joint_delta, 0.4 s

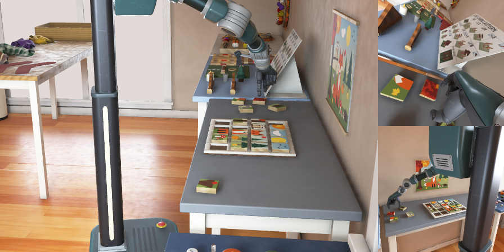R joints 64 13 -102 65 67 -28 7, 575 101 60, 0 -1 -100, 57 82 -1, 42, tips 15 8 124, 15 85 125, 7 44 74, -10 40 66, -22 39 59. Torso joints 855. Base. Camera -55 -1941 589, 14 94 -31, 99 -15 0

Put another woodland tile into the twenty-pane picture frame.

R479444541382711487192499t500501500i500500500m500500500r500501500l500500500 B500500500
